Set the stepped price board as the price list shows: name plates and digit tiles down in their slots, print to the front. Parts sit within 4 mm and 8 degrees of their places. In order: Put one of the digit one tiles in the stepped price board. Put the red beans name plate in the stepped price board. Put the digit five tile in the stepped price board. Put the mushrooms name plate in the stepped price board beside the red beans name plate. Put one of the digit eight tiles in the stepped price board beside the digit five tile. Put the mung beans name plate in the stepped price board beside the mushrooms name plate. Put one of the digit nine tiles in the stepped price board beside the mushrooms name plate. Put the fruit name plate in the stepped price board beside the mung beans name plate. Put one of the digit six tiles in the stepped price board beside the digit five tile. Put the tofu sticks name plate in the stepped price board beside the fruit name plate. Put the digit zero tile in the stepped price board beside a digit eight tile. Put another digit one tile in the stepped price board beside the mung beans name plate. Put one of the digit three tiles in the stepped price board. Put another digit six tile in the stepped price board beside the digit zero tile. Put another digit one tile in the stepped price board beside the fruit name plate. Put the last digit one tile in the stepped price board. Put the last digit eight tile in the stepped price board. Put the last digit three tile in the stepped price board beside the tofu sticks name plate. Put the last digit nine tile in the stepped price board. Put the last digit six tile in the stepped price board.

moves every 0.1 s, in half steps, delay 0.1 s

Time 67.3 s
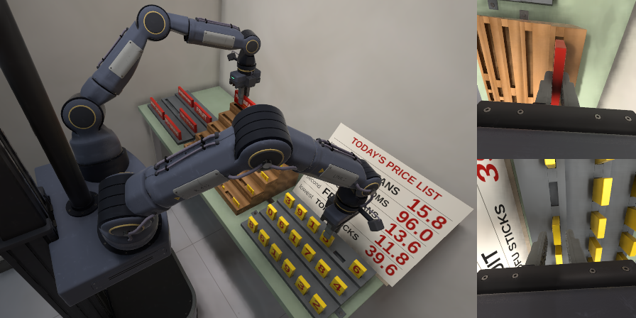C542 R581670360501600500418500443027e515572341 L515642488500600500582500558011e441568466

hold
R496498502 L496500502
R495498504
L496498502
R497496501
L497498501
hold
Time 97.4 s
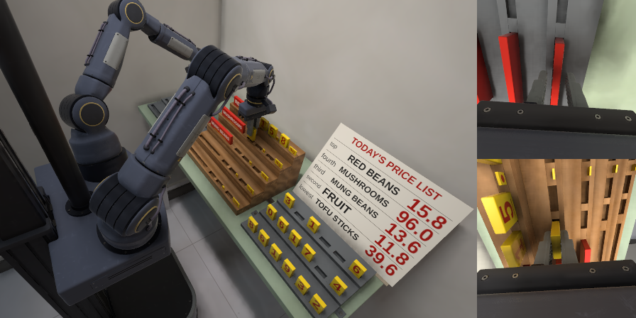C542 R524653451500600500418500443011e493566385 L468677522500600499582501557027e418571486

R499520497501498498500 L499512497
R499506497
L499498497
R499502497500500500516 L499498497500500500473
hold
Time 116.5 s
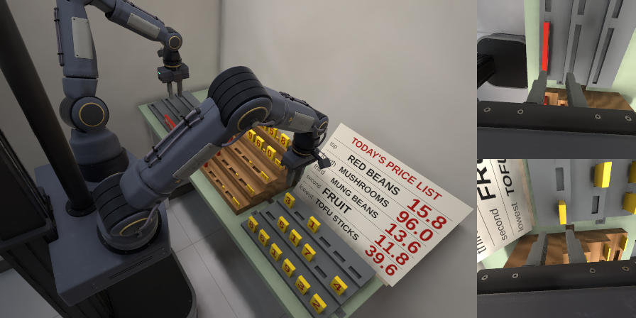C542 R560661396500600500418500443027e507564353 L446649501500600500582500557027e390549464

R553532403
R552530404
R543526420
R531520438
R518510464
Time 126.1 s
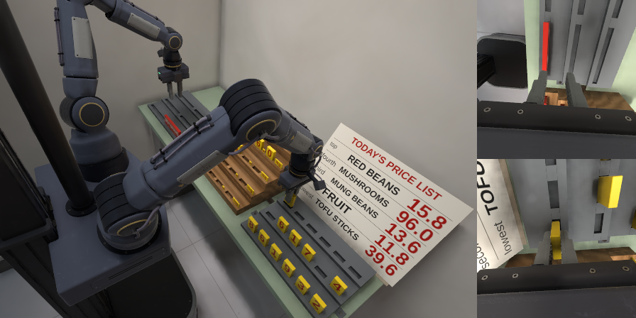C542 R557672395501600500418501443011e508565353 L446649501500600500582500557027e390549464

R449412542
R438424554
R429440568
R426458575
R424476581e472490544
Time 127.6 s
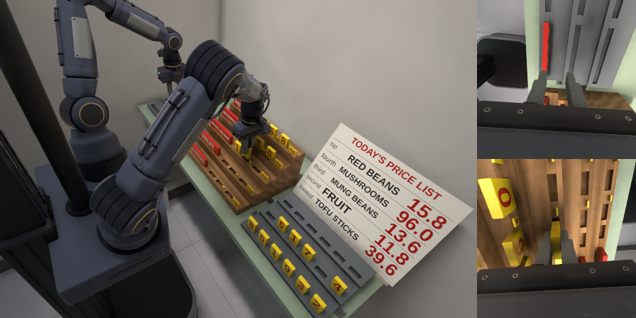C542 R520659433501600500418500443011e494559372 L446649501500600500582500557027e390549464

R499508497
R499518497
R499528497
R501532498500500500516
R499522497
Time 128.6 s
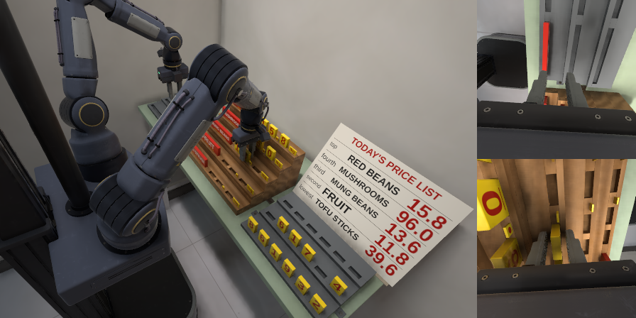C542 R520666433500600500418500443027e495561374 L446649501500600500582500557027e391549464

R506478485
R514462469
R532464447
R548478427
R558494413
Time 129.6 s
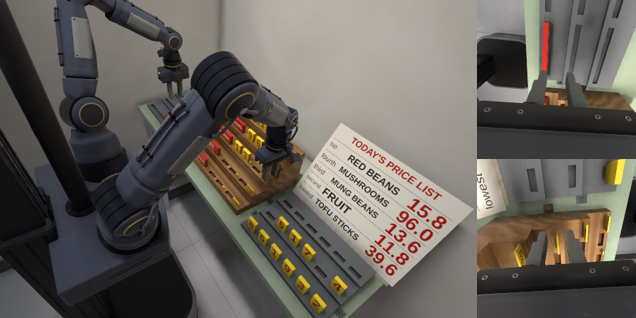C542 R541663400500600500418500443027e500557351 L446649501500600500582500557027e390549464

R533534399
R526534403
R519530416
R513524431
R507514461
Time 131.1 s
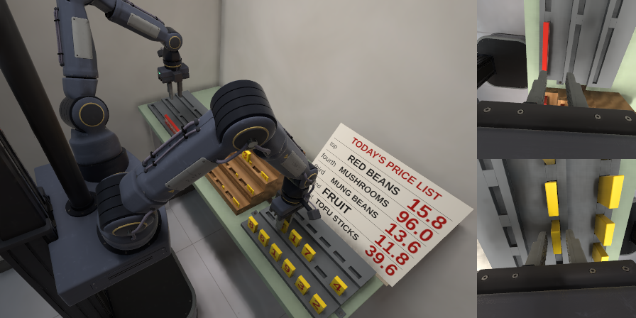C542 R550681373500600500418500443027e508563343 L446649501500600500582500557027e391549464

hold
hold
R498498499500500500473
hold
hold
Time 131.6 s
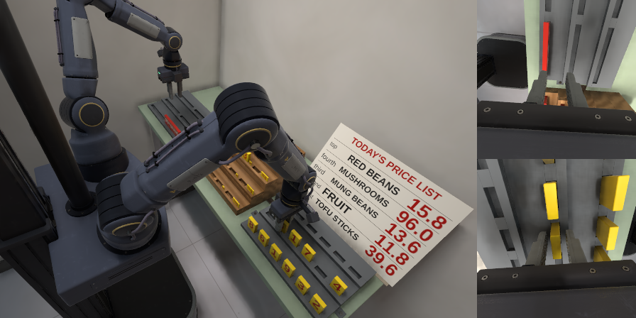C542 R550682373500600500418500443019e508564343 L446649501500600500582500557027e390549464

hold
hold
hold
R498494499
R498470499
R496444502
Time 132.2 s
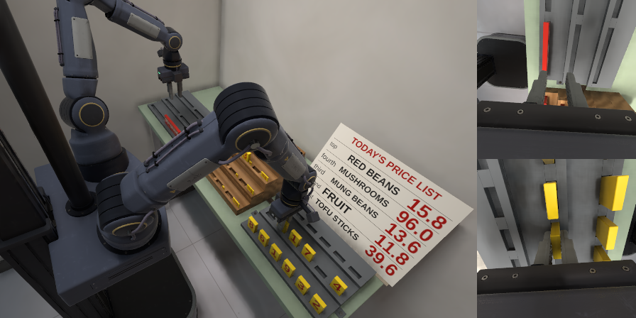C542 R550680373500600500418500443011e507563342 L446649501500600500582500557027e391549464

R486432520
R475436543
R464440565500500500500
R459442581e469476527
R455448586e474482533
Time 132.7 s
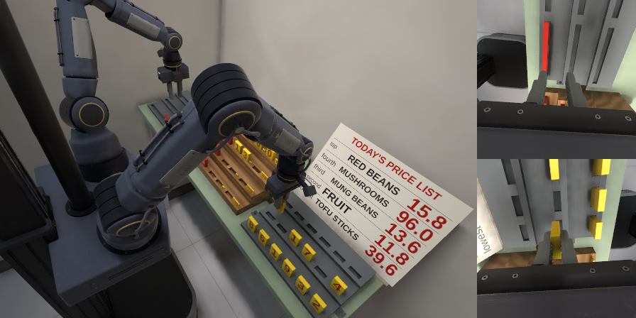C542 R543664386501600500418501443011e498555344 L446649501500600500582500557027e391549464

R453454589e481488535
R452460593e485494539
R455466590e489498541
R460476582
R466486577
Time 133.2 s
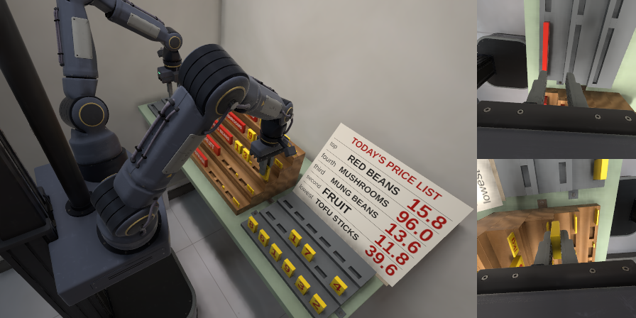C542 R532654409501600500418500443011e494554354 L446649501500600500582500557027e391549464

R477500562
R486512544
R497524522
R505530506
R506520499
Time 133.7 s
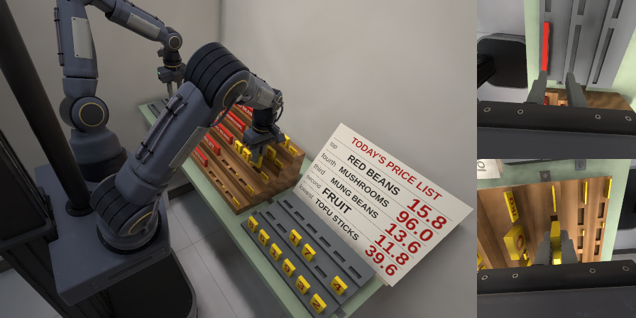C542 R529658420500600500418500443011e496557362 L446649501500600500582500557027e390549464

R502506497
hold
hold
R500508500
R500520500
R499530497
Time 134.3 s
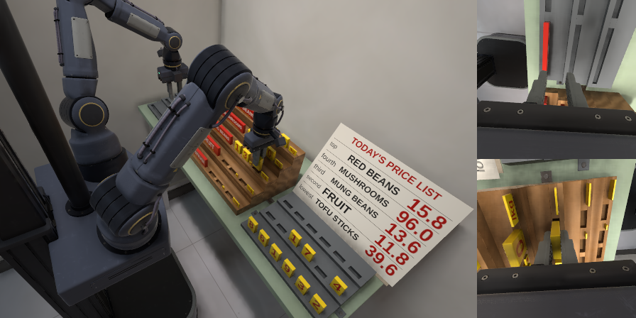C542 R529660420500600500418500443011e497558363 L446649501500600500582500557027e390549464

R499530497500500500516
R498520499
R498508499
hold
R501498491
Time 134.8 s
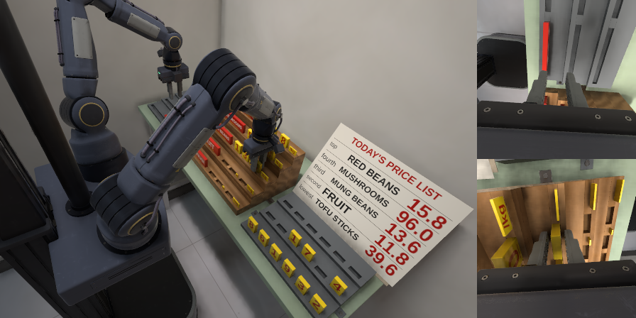C542 R529666420500600500418500443027e499560365 L446649501500600500582500557027e390549464

R517498465
R536498435
R552500412
R560502403
R559506400
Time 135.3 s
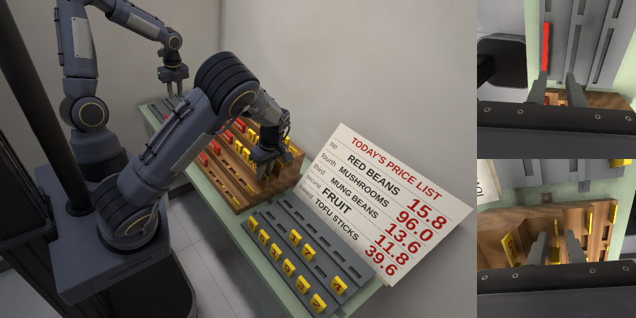C542 R538666406500600500418500443027e501559355 L446649501500600500582500557027e390549464

R556510398
R548514395
R543514396
R538516395
R538516395
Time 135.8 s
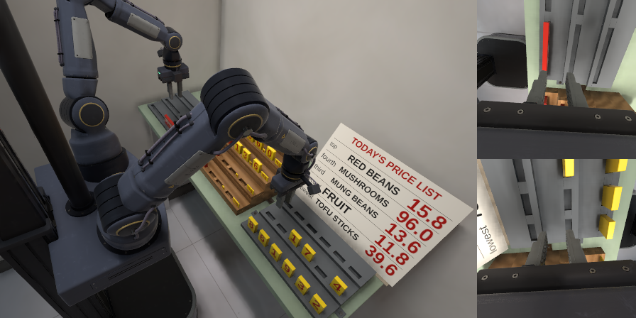C542 R551669379500600500418500443027e504560341 L446649501500600500582500557027e390549464

R533516411
R523512431
R512506462
R503500485
hold
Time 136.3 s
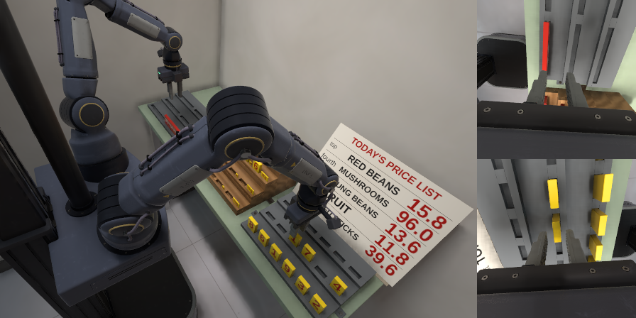C542 R558673361500600500418500443027e505562335 L446649501500600500582500557027e391549464

hold
hold
hold
R497498501
hold
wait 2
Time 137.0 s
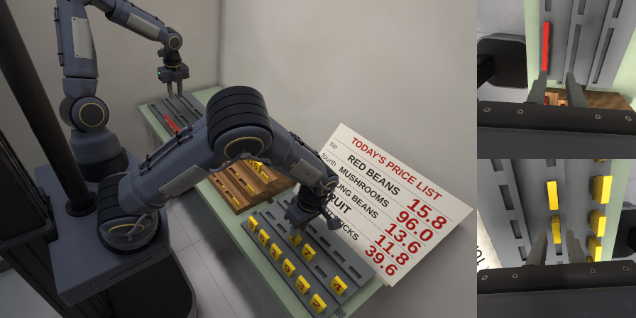C542 R558672361500600500418500443027e505561335 L446649501500600500582500557027e391549464

R498528499
R498554499
R498552499
R498532499
R498512499
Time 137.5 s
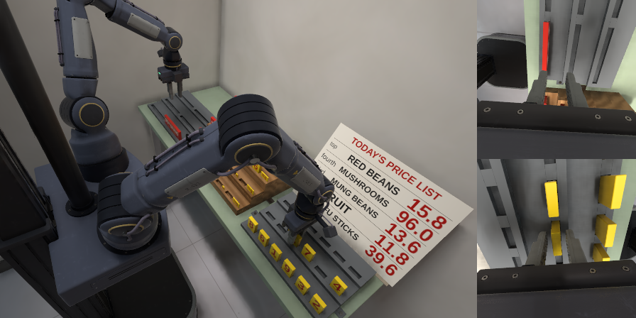C542 R558682361500600500418500443027e510566337 L446649501500600500582500557027e391549464

hold
hold
R498498499500500500473
hold
hold
hold
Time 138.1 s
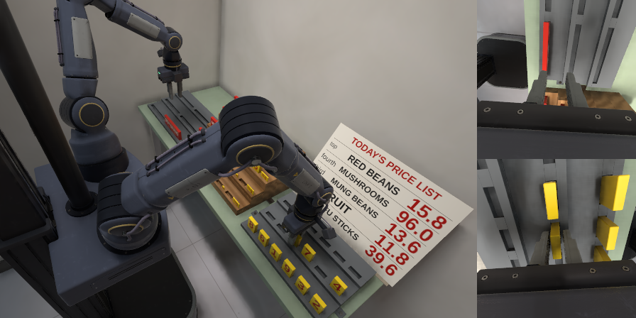C542 R558682361500600500418500443012e510566337 L446649501500600500582500557027e390549464

hold
hold
R498484499
R498456499
R489438512
R476442532
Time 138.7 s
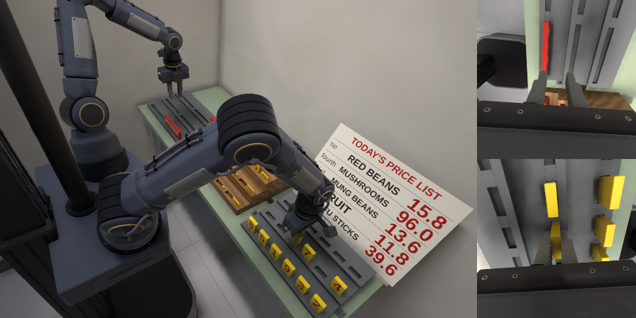C542 R558677361500600500418500443011e506562335 L446649501500600500582500557027e390549464

R462454551
R449460567
R441468578e471474531
R436474585
R432480587
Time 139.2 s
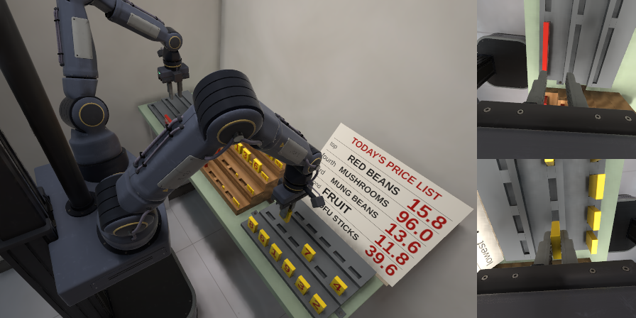C542 R546666378501600500418500443011e499556342 L446649501500600500582500557027e391549464

R431482589
R430486590
R430490590
R430494590
R430498588
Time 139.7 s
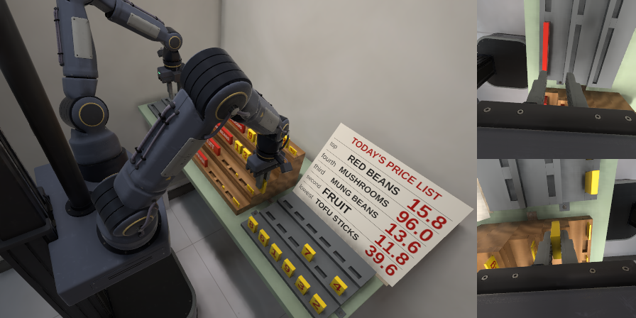C542 R528663402501600499418500443011e495554353 L446649501500600500582500557027e391549464

R431502586
R431506586
R432510584
R435514579
R444516566
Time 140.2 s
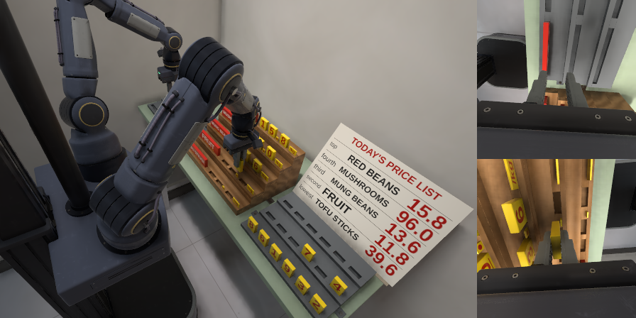C542 R510664425500600499418500443011e492556369 L446649501500600500582500557027e391549464

R455518554
R471514536
R484506516
hold
hold
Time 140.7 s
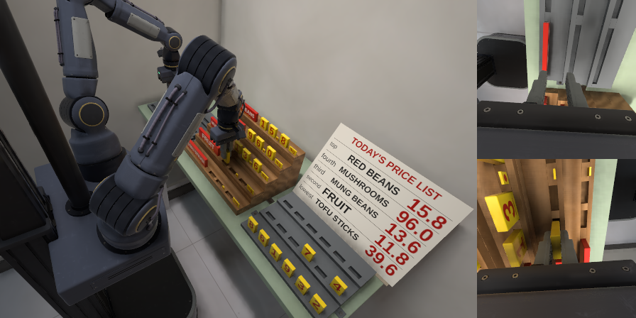C542 R502668435500600499418500443011e490558377 L446649501500600500582500557027e391549464

hold
hold
hold
R501498496
hold
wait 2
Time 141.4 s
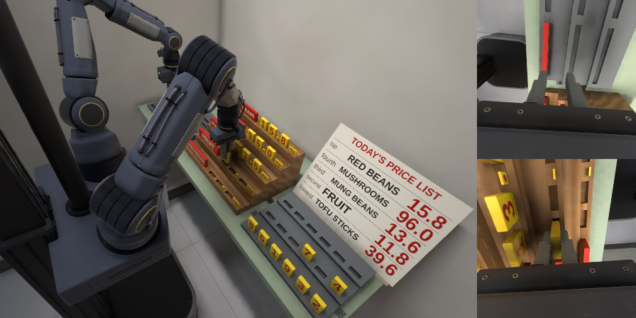C542 R502668435500600500418500443011e490558376 L446649501500600500582500557027e391549464

R499510497
R499520497
R499530497
R499532497501500498516
R499522497
hold
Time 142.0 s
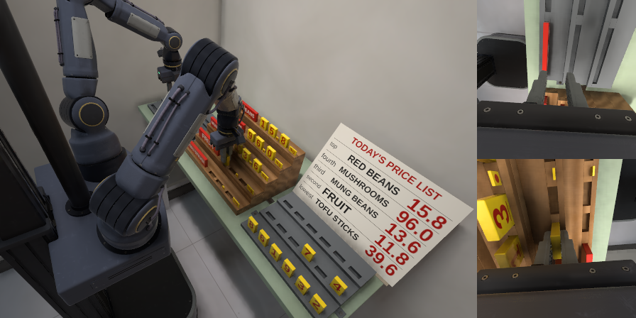C542 R502674435501600500418500443011e491561379 L446649501500600500582500557027e391549464

hold
hold
hold
R502496494
R513490477
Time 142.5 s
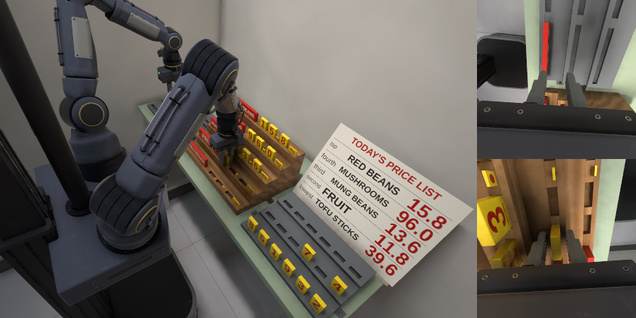C542 R502674435501600500418501443027e491561379 L446649501500600500582500557027e391549464

R526484455
R537478433
R543476418
R544476409
R548478399
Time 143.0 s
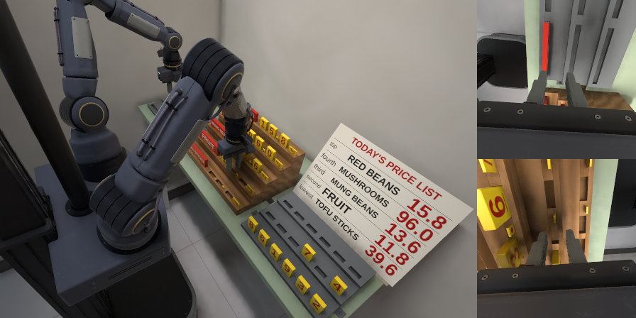C542 R512669417501600500418501443027e493555364 L446649501500600500582500557027e391549464

R546484398
R547488394e496484432
R546496395
R546502395
R547510394
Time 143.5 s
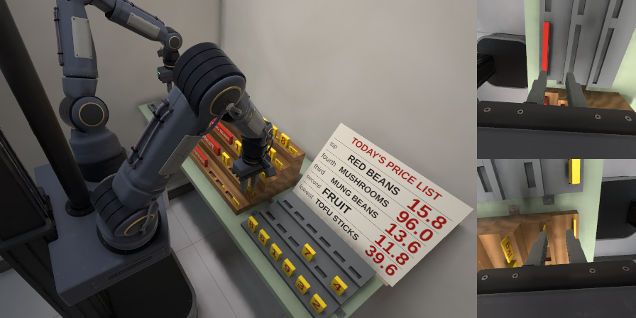C542 R524667390501600500418501443027e493552346 L446649501500600500582500557027e391548464

R547514394
R546518398
R546520395
R543520403
R541520409500500500500
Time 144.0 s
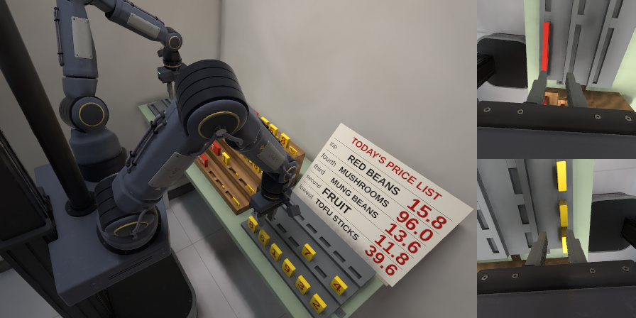C542 R536672364501600500418501443027e495553334 L446649501500600500582500557027e391548464

R536520420
R526516438
R515508464
hold
hold
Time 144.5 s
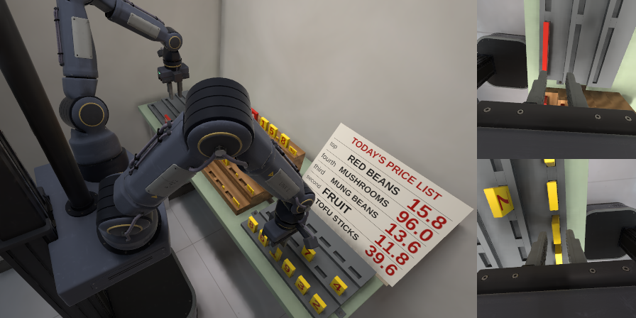C542 R542676350500600500418500443027e498556329 L446649501500600500582500557027e391548464

hold
R498498499
hold
R497498501
hold
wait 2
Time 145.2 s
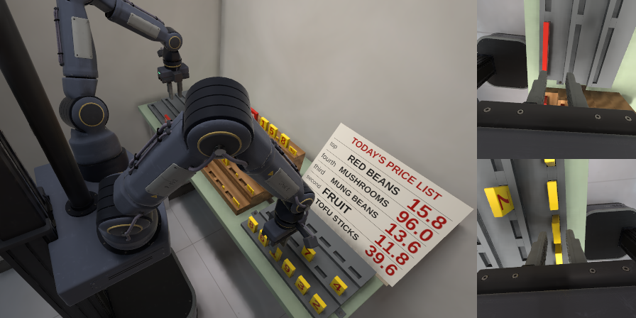C542 R542676351500600500418500443027e498556329 L446649501500600500582500557027e391548464

R498528499
R498554499
R498552499
R498532499
hold
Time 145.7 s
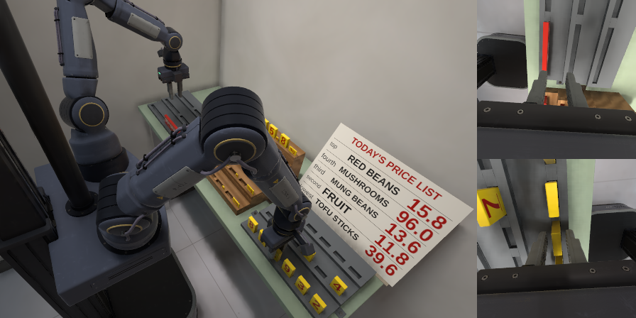C542 R542685351500600500418500443027e504561331 L446649501500600500582500557027e391548464

R498502499
hold
R498500499500500500473
hold
hold
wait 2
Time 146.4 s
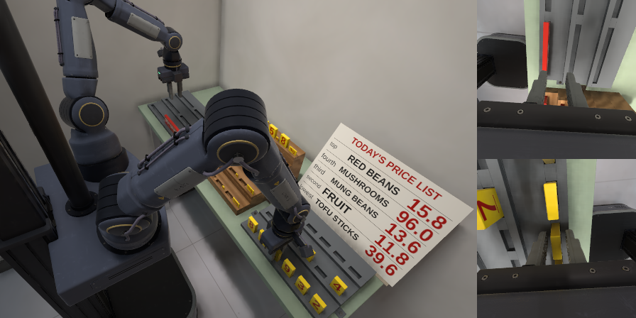C542 R542686350500600500418500443012e504561331 L446649501500600500582500557027e391548464

hold
hold
hold
R497482501
R497454501
R498430506
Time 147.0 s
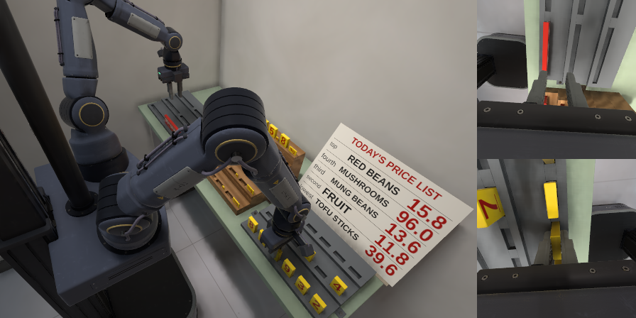C542 R542681351501600500418500443011e501559330 L446649501500600500582500557027e391548464

R495418514
R490416532
R478424553
R467442572
R458456588
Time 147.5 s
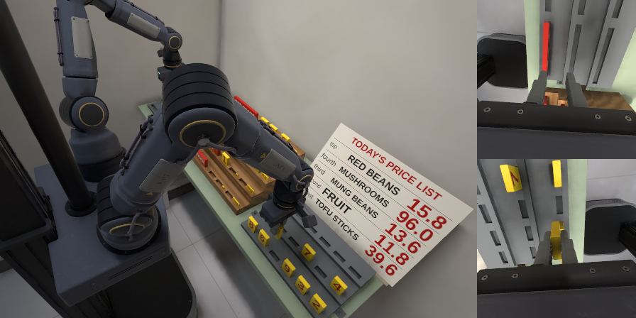C542 R538662361501600500418501443011e489551330 L446649501500600500582500557027e391549464

R453468596
R448478600
R448486600
R448490600
R449496601
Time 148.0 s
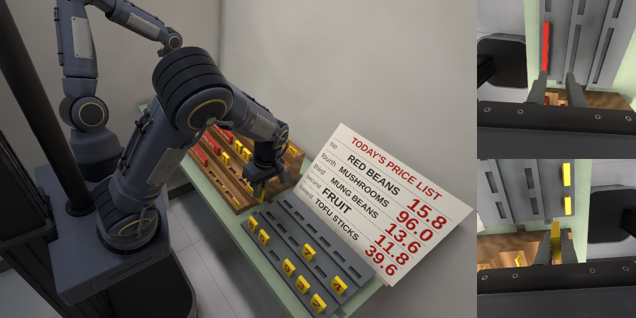C542 R525657388501600500418500443011e489549338 L446649501500600500582500557027e391548464

R451502600
R449506601
R449512601e505512577
R452520593
R461526580
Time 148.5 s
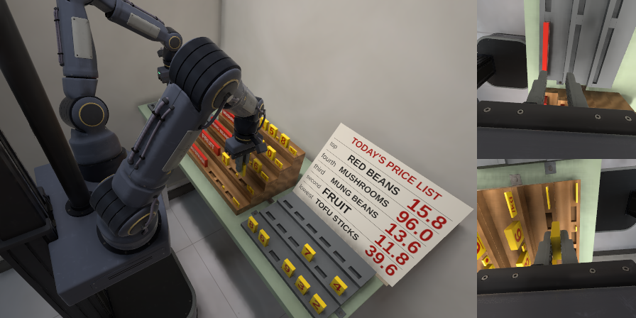C542 R513659415500600500418500443011e491552357 L446649501500600500582500557027e391549464

R474534562
R485542543
R494534523
R498516506
R498502499
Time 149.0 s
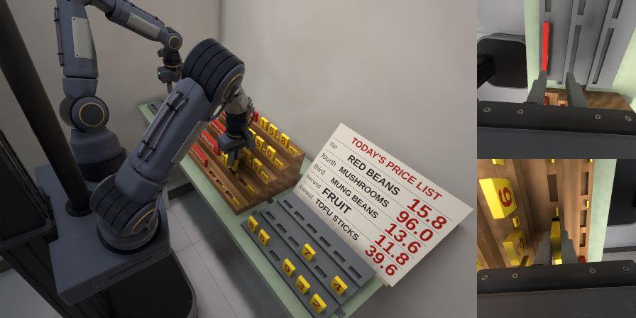C542 R509668425500600500418500443011e493557368 L446649501500600500582500557027e390549464

hold
hold
R499510497
R501522496
R501532496
R499532497500500500516
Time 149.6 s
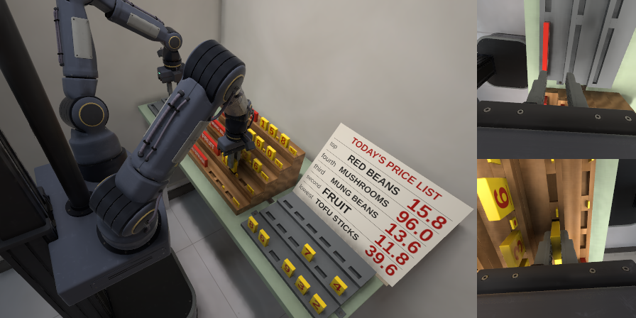C542 R509671425500600500418500443011e495559370 L446649501500600500582500557027e390549464

R498522499
hold
hold
hold
hold
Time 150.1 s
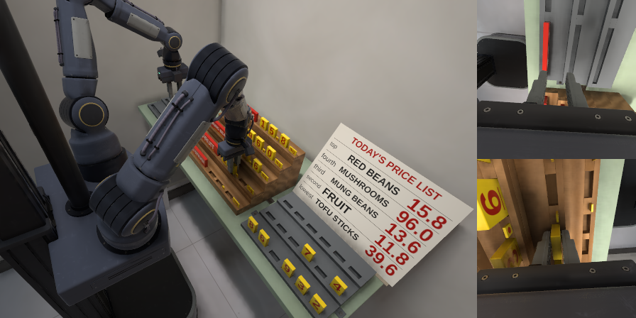C542 R509675425500600500418500443027e495560371 L446649501500600500582500557027e391549464

R501494496
R506476485
R515458471
R525458449
R536468427
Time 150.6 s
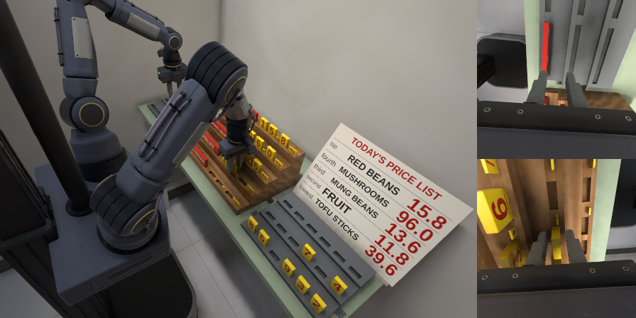C542 R511669421500600500418500443027e495556364 L446649501500600500582500557027e390549464

R535482407
R530492394
R526504389
R525516386
R525528393
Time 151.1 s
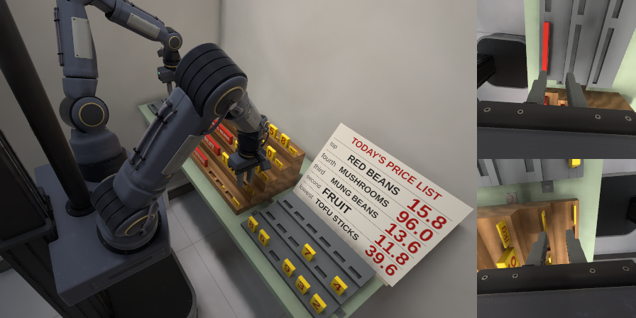C542 R520667395500600500418500443027e493552345 L446649501500600500582500557027e391549464

R526534403
R526536416
R522532437
R512520465
R503506485
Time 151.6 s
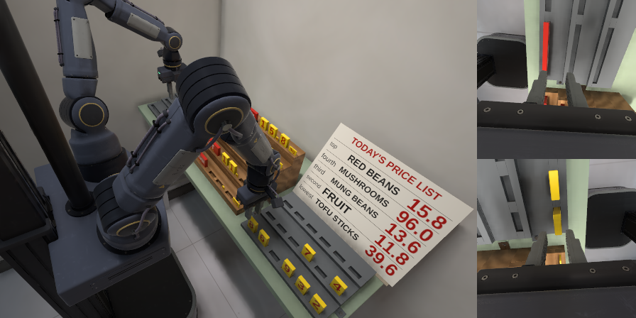C542 R526675374500600500418500443027e496554338 L446649501500600500582500557027e391549464

R499498497
hold
R500502500
R498528499
R498550499
